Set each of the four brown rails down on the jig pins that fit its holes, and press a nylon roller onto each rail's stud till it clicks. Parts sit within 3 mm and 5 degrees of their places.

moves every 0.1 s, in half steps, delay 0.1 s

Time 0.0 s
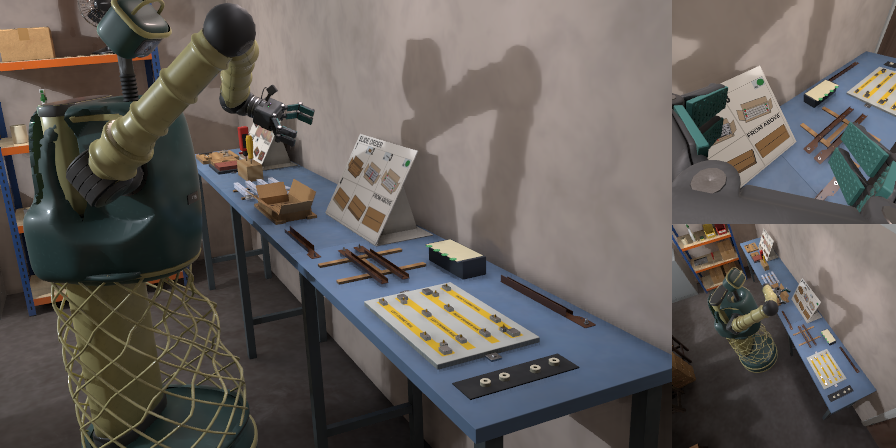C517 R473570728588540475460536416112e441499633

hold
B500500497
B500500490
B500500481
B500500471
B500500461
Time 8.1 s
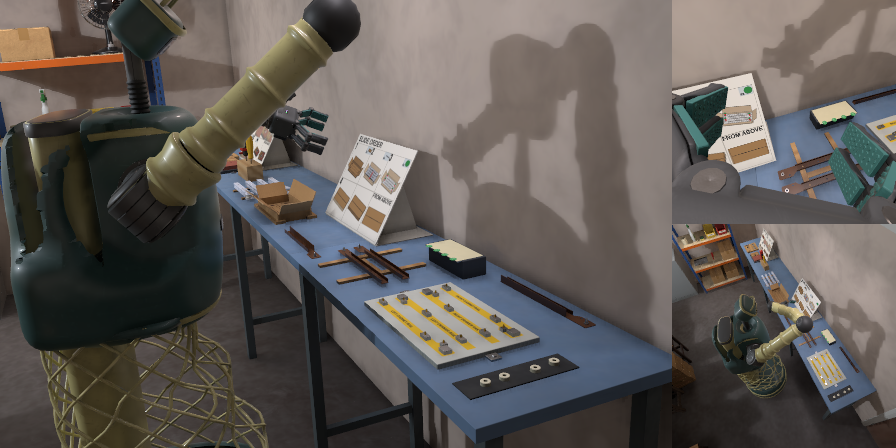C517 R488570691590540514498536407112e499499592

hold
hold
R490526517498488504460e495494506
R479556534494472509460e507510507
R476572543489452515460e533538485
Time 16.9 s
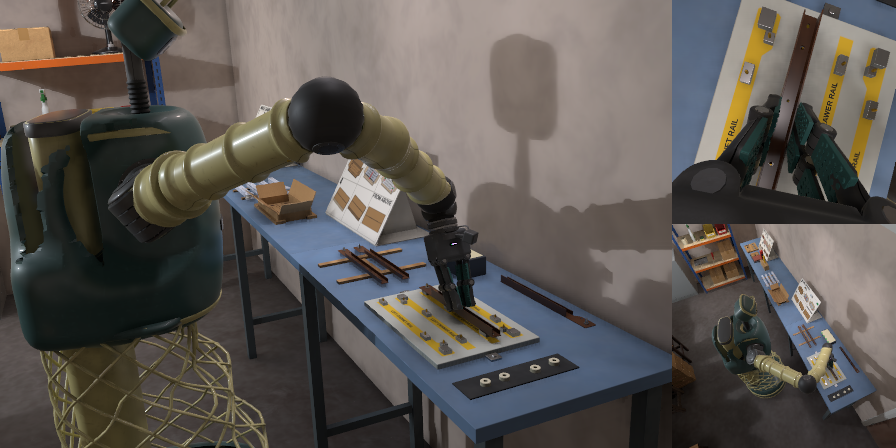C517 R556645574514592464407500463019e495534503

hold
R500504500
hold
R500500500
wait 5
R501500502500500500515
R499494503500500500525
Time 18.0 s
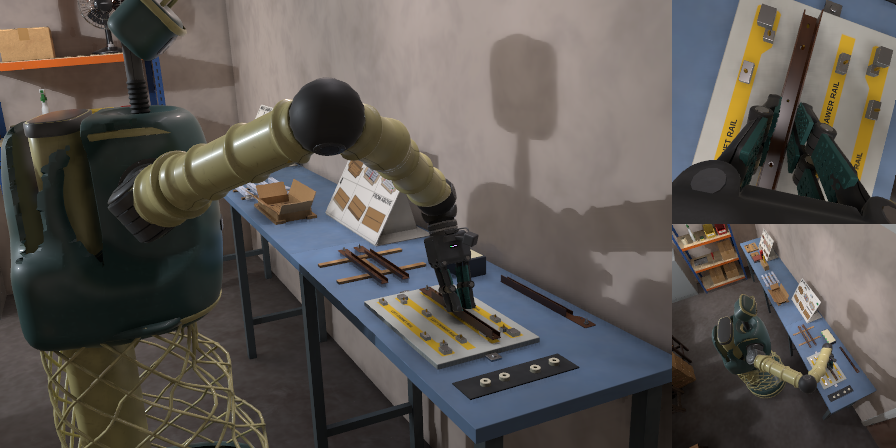C517 R556645574514592464407500464029e495534503

R498464504500498500500
R494432512500492500500
R483424536500476500500
R473434563500456500500
R467458579500440500500
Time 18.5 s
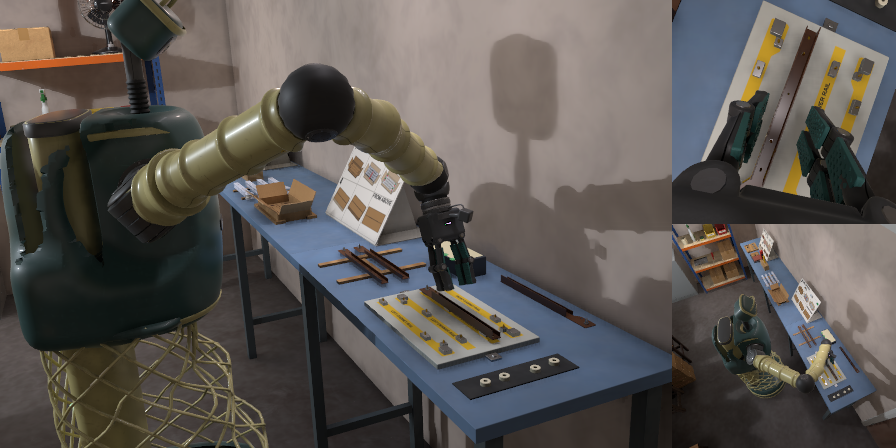C517 R553630581521592468415500447044e491526502

R464482585500430500500
R464496585500422500500e506498508
R466500581500420500500e504508499
R466500577501420502500
R466500574501420502500
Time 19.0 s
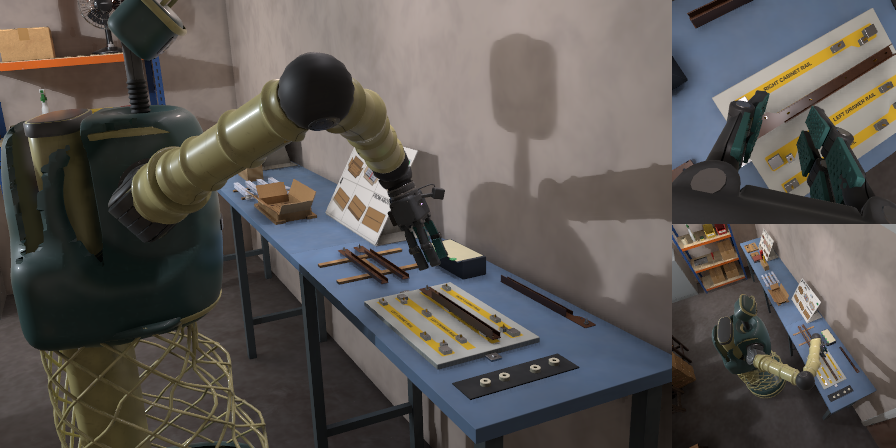C517 R543628604537592489472499404044e492524505

R466500574501418502500
R465502573501418502500
R464502571503418501500
R464500571503418501500
R463500569501418502500
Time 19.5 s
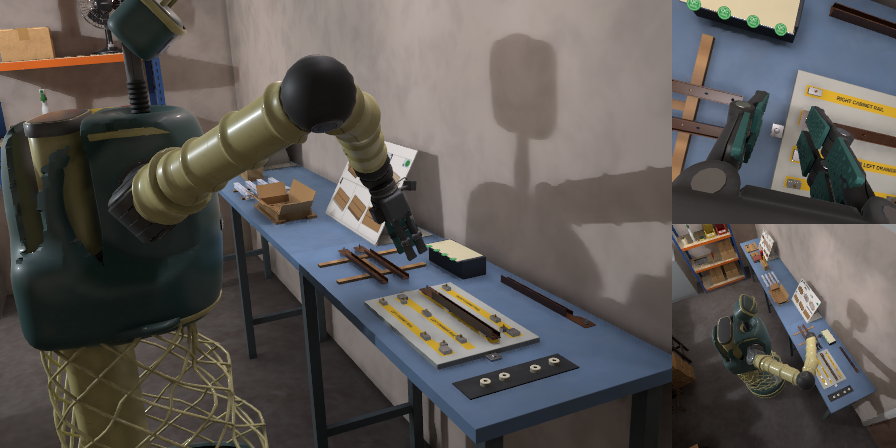C517 R532628625532593520554499416044e493526505

R460502569501418502500e516518509
R457500571503418501500e521522512
R457500571501418502500e528522522
R455500572501420502500e533524531
R450502576501420502500e540530540
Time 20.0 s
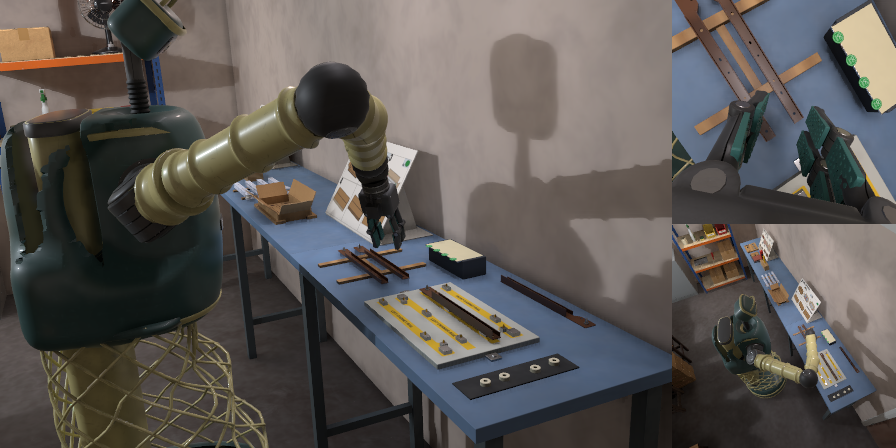C517 R520628645509593536597500477044e499530511

R446502581501422502500e548534552
R446504583501426502500
R448514580501438502500
R454526571501452502500
R471540546503472501500
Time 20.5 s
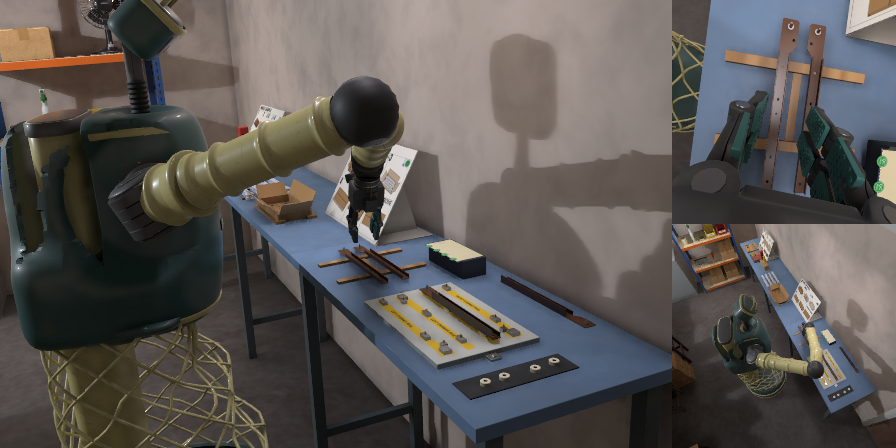C517 R507631664488593535595500531044e512537530

R486546522503488501500
R495530506
R500510500500500500500
hold
hold
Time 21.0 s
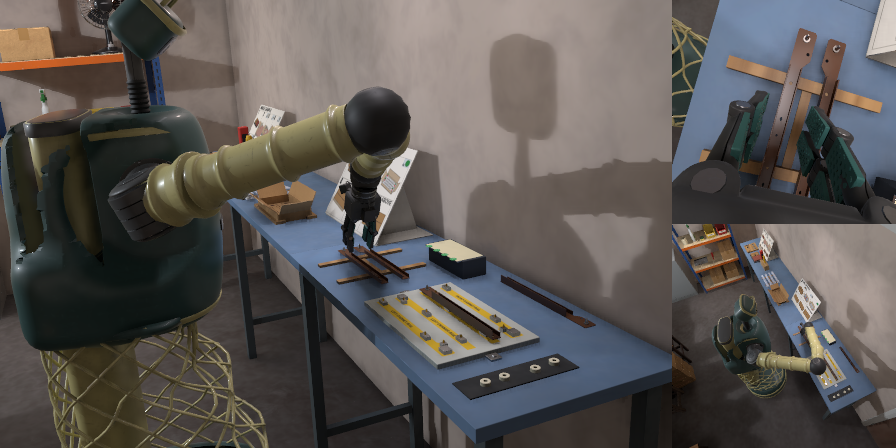C517 R505637667486593535593500537044e515541534

R501526502
R502550503
R502554503
R501540502
R497522499
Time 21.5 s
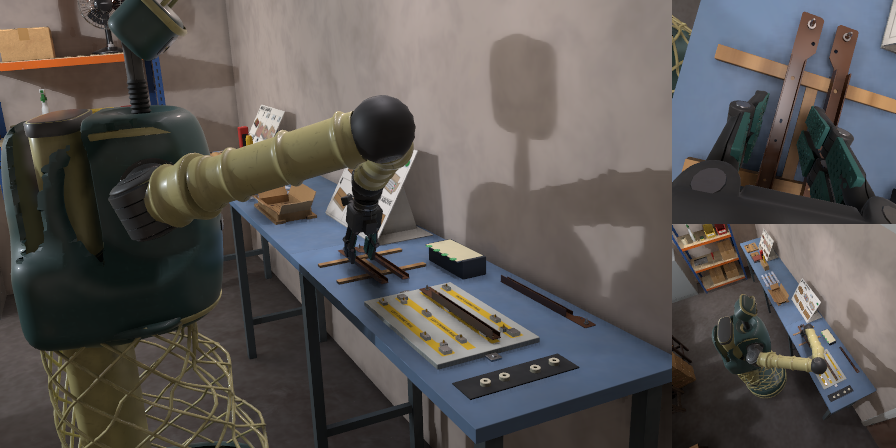C517 R506647667486593535593500537044e518546536

hold
hold
R500498500500498500460
R500500500500498500460
R500500500500500500460
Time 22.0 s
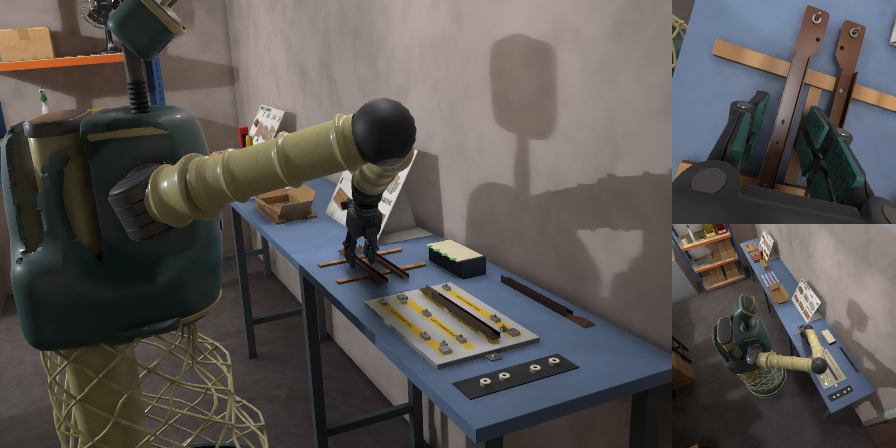C517 R506648667486593535593500537025e518547536

R500500500500500500475
hold
hold
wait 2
R500468500
R503436498500502500500
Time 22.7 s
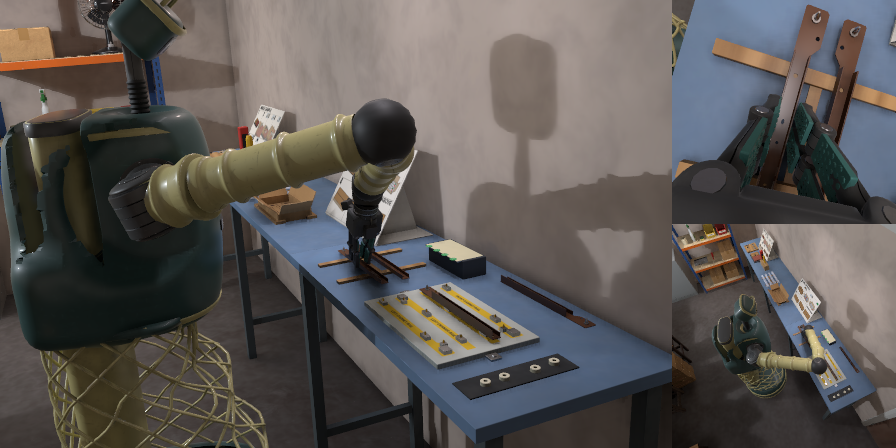C517 R506646667486593535593500537018e517545535

R513418484500514500500
R527420465500530500500
R544444441500548500500
R556474425500562500500
R558490426500570500500
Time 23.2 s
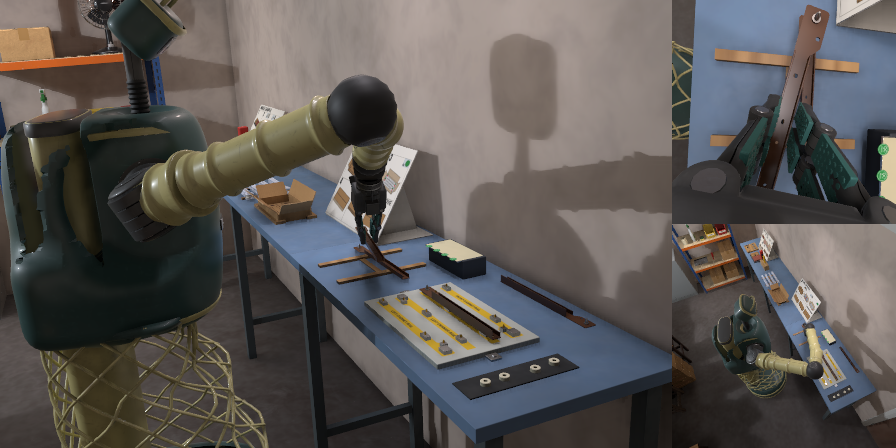C517 R515629655499592538600500503018e506533520

R556498430500576500500e458468453
R552500435498580501500e466470468
R548500436497580499500e472470480
R546500439497580499500
R545500442499580498500
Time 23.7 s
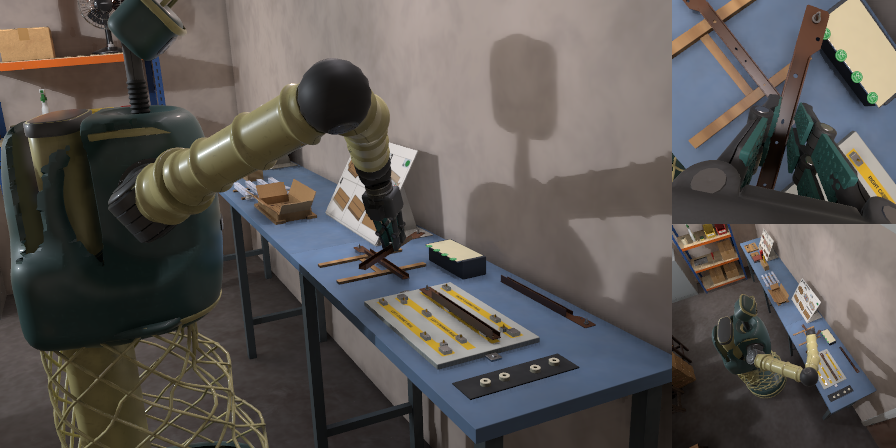C517 R531629635526593527570501429018e497526511

R545500442499580498500
R542500442497580499500
R542500442497582499500e502492511
R542500442499582498500e504492512
R542500442500580500500e504488517
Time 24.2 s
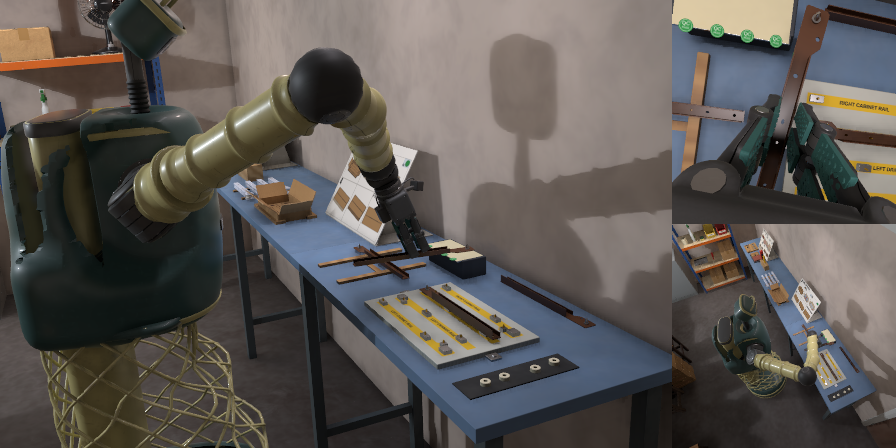C517 R541629620538593504508501400018e495523512

R541498440498580501500e506490520
R543500436497580499500
R545502435497580499500
R548500433498580501500
R552500428498578501500
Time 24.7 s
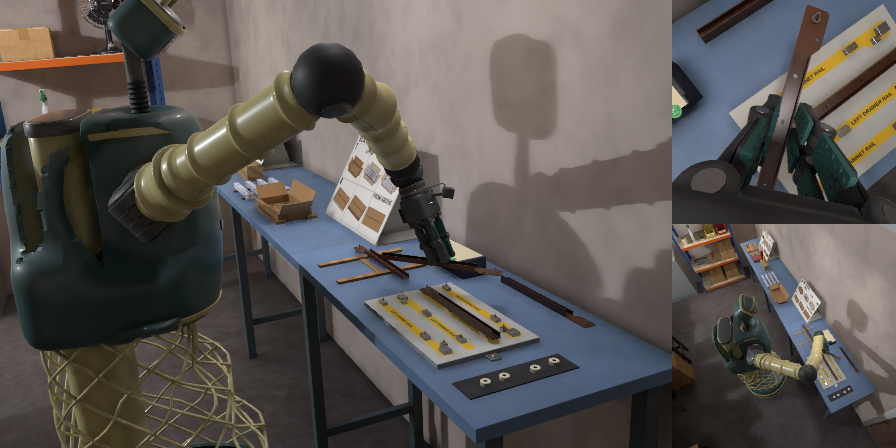C517 R555629600528593475432501427018e497521514

R557502420497572499500
R557508417497562499500
R549530430498544501500e510530490
R536550451500526500500
R521556474499512498500
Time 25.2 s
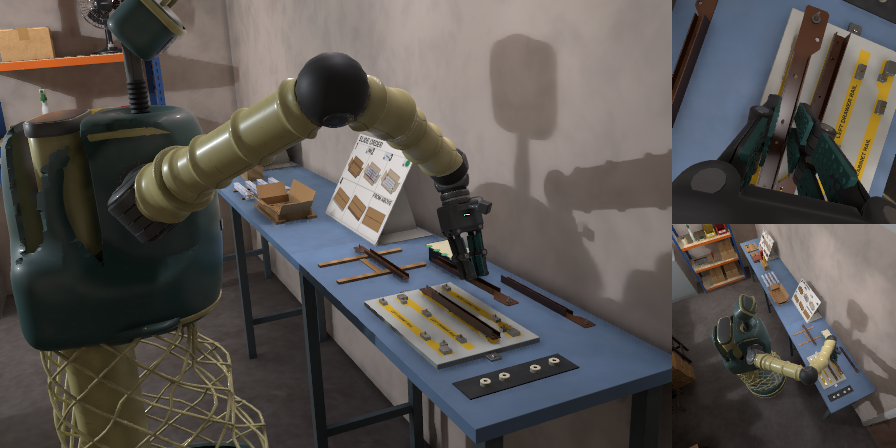C517 R567635582514593466408500462018e499527513

R507546493
R499524503
hold
hold
hold
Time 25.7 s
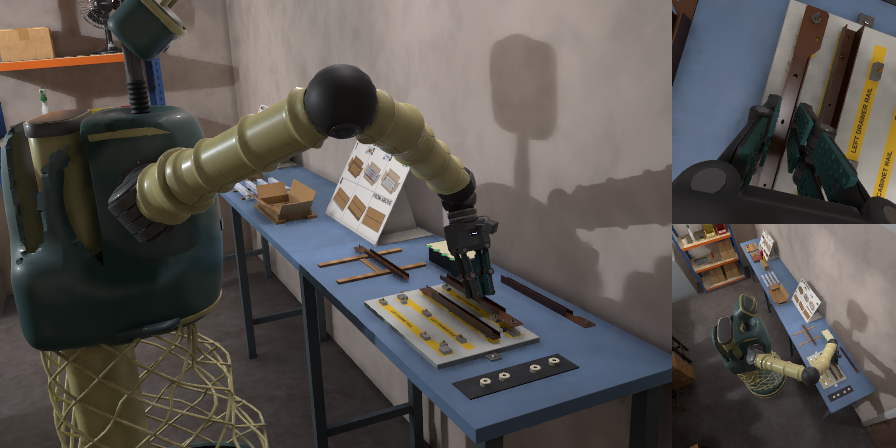C517 R568642581514593465407501463018e501530514

R500500500
R500504500
R499508498
R499510498
R500510500
R499510503
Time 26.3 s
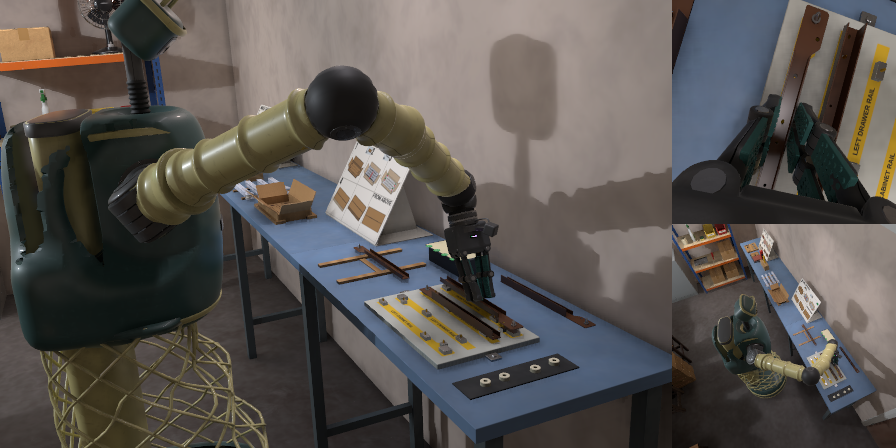C517 R568643581514593465407501463018e501531514

R498510501
R500510500
R500506500
hold
hold
